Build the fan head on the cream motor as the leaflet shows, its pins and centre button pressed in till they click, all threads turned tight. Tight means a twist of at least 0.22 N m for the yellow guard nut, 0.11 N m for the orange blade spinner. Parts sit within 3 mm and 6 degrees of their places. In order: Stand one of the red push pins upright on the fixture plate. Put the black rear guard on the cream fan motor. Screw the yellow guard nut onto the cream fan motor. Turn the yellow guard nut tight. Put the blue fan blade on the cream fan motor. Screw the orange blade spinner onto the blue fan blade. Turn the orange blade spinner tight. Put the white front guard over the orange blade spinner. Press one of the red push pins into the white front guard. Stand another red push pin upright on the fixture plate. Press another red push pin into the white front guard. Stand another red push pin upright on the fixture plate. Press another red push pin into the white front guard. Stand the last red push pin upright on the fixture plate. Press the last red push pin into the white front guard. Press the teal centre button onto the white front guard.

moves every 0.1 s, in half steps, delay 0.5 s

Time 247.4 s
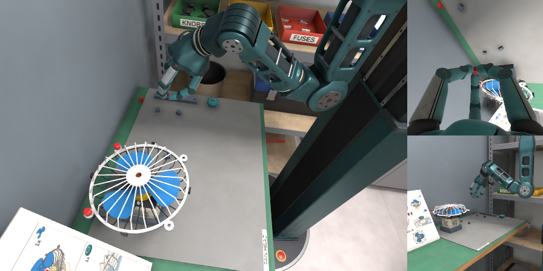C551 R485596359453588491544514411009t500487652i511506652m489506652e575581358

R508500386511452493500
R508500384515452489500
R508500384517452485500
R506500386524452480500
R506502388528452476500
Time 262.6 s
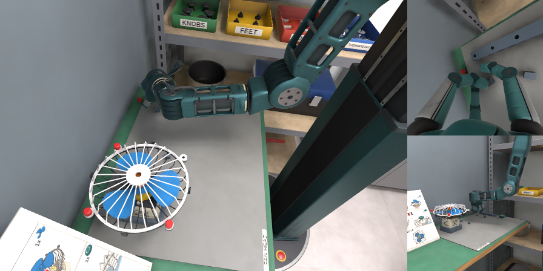C551 R468632399476579556540561431021t500518625i517510652m483510652e552580357

hold
Rt500500501
Rt500500501
Rt500500502
Rt500500502
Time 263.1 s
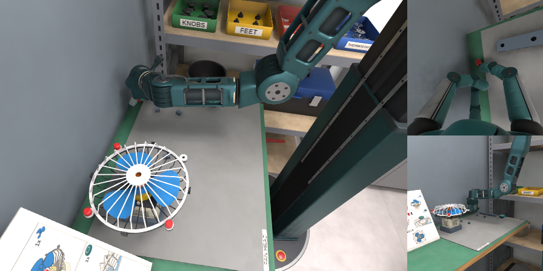C551 R455633400468583546554556437021t500518623i517510652m483510652e547578359

Rt500500502
Rt500500503
Rt500499503
Rt500499503
R497510510498500498500t500499503
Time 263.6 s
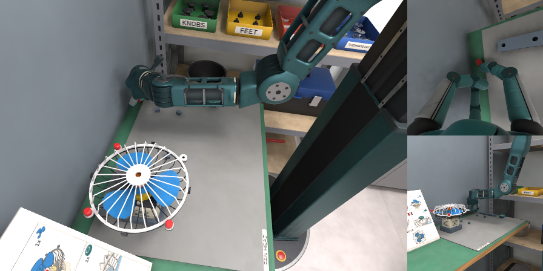C551 R455633400467582546554556438021t500518627i517510652m483510652e547578359

R494520524
R494522526t500501498
R494520518t500501497
R493518511
R493516509t500499498
hold
R500506502t500500498i503502502
Rt500501497i505503503m500500501
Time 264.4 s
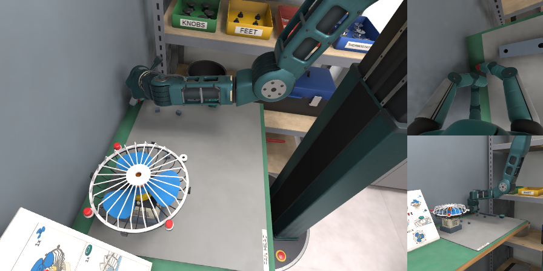C551 R454637403468583545555555437021t500517631i517510652m483510652e544578360

R502504500t500501497i506503504m499501502
Rt500501497i507504503
Ri500500502m505497501
Ri495497501m506497501
Rt500500501i494497500m506497500
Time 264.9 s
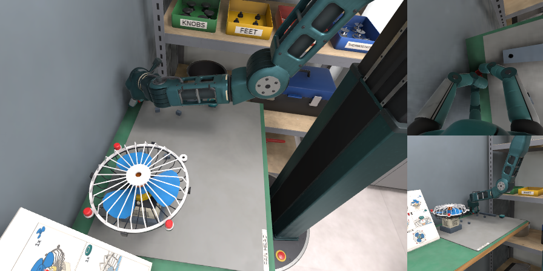C551 R452640405468583545555556437019t500517627i515509651m483510652e541577361

Ri493496499m507496498
Ri492496498m507496497
Rt500500502i492495496m506496496
Ri493496496m504498497
Rt500500502i496498497m502499497
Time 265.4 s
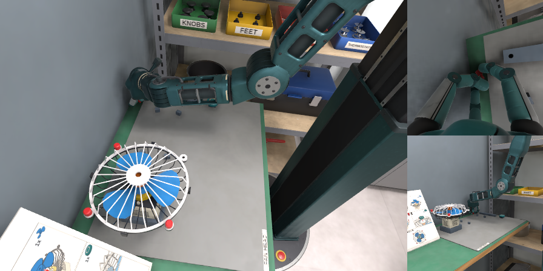C551 R452639405468583545554556437017t500518623i514508653m487508654e541577361

Rt500499502i498499497
R500504500t500499503i499499498m503498497
Rt500499503i499499497m504498497
hold
hold
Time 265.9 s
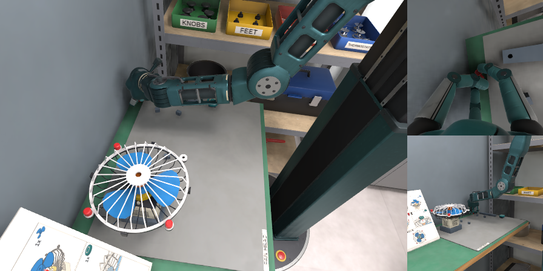C551 R453639405468583545554556437015t500518625i512507654m487507654e542577361

hold
R506476499500506502500
R516456495500514504500
R546462484500524504500t500500498i496498501m502499501
R581482473500530504500t500501497i494497500m505497500
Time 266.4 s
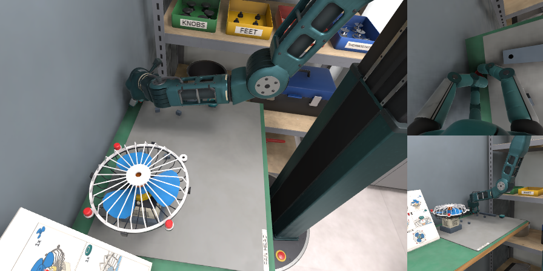C551 R452640405468583545554555437015t500517630i513507651m487508652e541577361

R597494469499528506500t500500498i494497500m506497500
R601498469501522506500t500500498i494496500m506496500
R601500469502518504500t500500498i494496498m507496498
R601500469500518502500t500500498i493496497m507496497
R599500469500516500500
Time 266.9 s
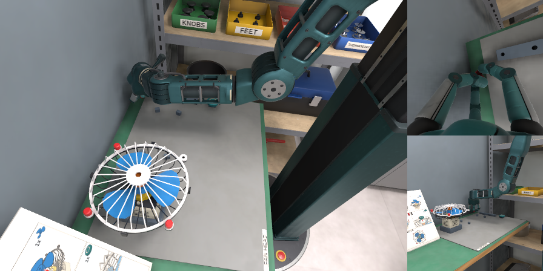C551 R457634404471583548547556432015t500517629i514508652m487508652e546578359

R597502469500518496500
R589502472499524492500
R572502476497530488500
R543516486497524490500
R512528495499512494500
